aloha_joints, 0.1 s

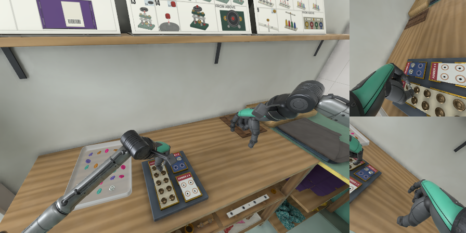R joints 52 76 -36 119 72 -69 23, 491 -288 201, 0 -1 -100, 97 26 0, 49, tips 15 3 125, 15 91 125, 6 43 74, -10 40 66, -22 39 60. L joints 44 22 -48 106 31 -78 22, 499 -5 63, -1 -1 -100, -84 54 1, 7, tips 15 -31 124, 15 -63 125, 6 -44 72, -10 -40 64, -21 -39 58. Torso joints 248. Base. Head -6 26. Camera 145 -10 521, 83 -9 -54, -10 -99 1
[0.765, 0.386, -0.837, 1.848, 0.541, -1.358, 0.387, 0.08, 0.015, -0.031, 0.124, 0.015, -0.063, 0.125, 0.006, -0.044, 0.072, -0.010, -0.040, 0.064, -0.021, -0.039, 0.058, 0.914, 1.329, -0.634, 2.078, 1.251, -1.212, 0.408, 0.51, 0.015, 0.003, 0.125, 0.015, 0.091, 0.125, 0.006, 0.043, 0.074, -0.010, 0.040, 0.066, -0.022, 0.039, 0.060, 0.248, 0.000, 0.000, 0.000, -0.105, 0.455]

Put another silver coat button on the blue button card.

[0.788, 0.224, -0.908, 1.741, 0.318, -1.422, 0.607, 0.05, 0.015, -0.033, 0.124, 0.015, -0.061, 0.125, 0.006, -0.044, 0.073, -0.010, -0.040, 0.065, -0.022, -0.039, 0.058, 0.915, 1.329, -0.634, 2.079, 1.251, -1.213, 0.410, 0.52, 0.015, 0.003, 0.125, 0.015, 0.091, 0.125, 0.006, 0.043, 0.073, -0.010, 0.040, 0.065, -0.021, 0.039, 0.060, 0.248, 0.000, 0.000, 0.000, -0.105, 0.455]
